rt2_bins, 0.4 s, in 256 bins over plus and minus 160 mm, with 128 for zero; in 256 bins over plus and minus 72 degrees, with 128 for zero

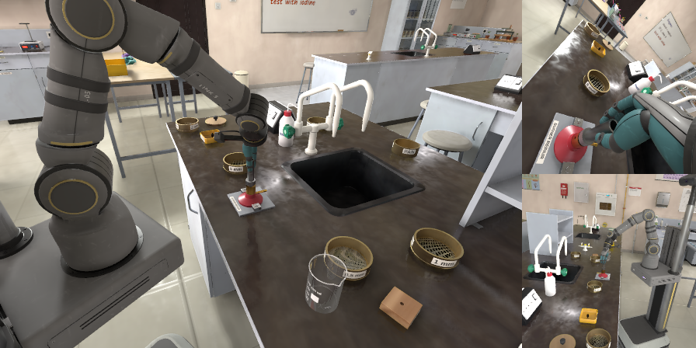R 449 -58 123, -1 0 -100, 82 58 -1, 12, tips 13 25 104, 20 50 104, 5 50 104. Camera -61 -490 503, 68 52 -52, 62 -78 2

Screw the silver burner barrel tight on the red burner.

0 128 128 128 128 128 82 255 128 128 128 128 128 128 128 128 128
